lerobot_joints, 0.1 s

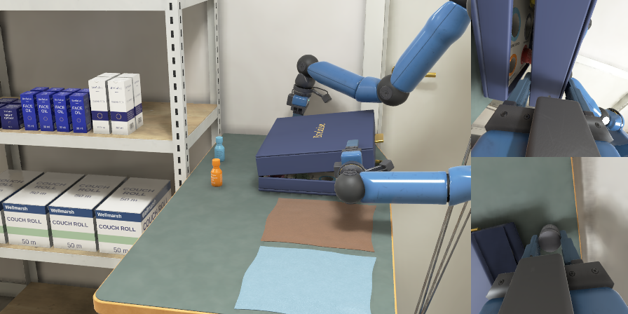R joints 29 27 77 4 -95 -26, 571 -464 53, 17 -1 -98, -3 -100 0, 42. L joints -1 -12 98 90 -89 3, 353 -12 116, 0 -100 -1, 12 -1 99, 68. Torso joints 717. Base. Camera 310 1544 661, 22 -92 -33, -97 -23 -2
{"right_j1.pos": 28.6, "right_j2.pos": 27.0, "right_j3.pos": 76.5, "right_j4.pos": 4.5, "right_j5.pos": -94.5, "right_j6.pos": -26.0, "right_grip.pos": 45, "left_j1.pos": -1.1, "left_j2.pos": -12.4, "left_j3.pos": 98.2, "left_j4.pos": 89.6, "left_j5.pos": -88.7, "left_j6.pos": 2.8, "left_grip.pos": 72, "t1.pos": 716.6, "forward.pos": 0.0, "left.pos": 0.0, "turn_left.pos": 0.0}

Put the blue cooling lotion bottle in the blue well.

{"right_j1.pos": 28.7, "right_j2.pos": 27.0, "right_j3.pos": 76.3, "right_j4.pos": 4.5, "right_j5.pos": -94.4, "right_j6.pos": -26.1, "right_grip.pos": 62, "left_j1.pos": -1.3, "left_j2.pos": -12.4, "left_j3.pos": 98.2, "left_j4.pos": 89.8, "left_j5.pos": -88.5, "left_j6.pos": 2.7, "left_grip.pos": 72, "t1.pos": 716.6, "forward.pos": -0.1, "left.pos": -0.1, "turn_left.pos": 0.0}
